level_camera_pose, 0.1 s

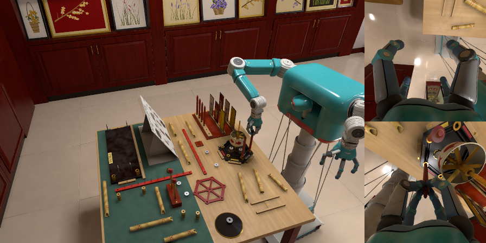R 413 1005 1237, 1 100 2, -17 -1 99, 6, tips 0 -10 122, 11 0 122, 0 10 122, -9 0 123. L 652 835 790, 0 100 1, -91 0 41, 106, tips 0 60 123, 59 0 123, 0 -60 124, -60 0 123. Base. Camera 1178, -1 59 80, 100 2 0
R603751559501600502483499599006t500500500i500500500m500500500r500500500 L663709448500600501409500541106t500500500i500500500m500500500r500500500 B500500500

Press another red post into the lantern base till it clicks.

R603751559502600502483498599000t500525480i464500466m500463465r537500464 L663709447500600501409500541106
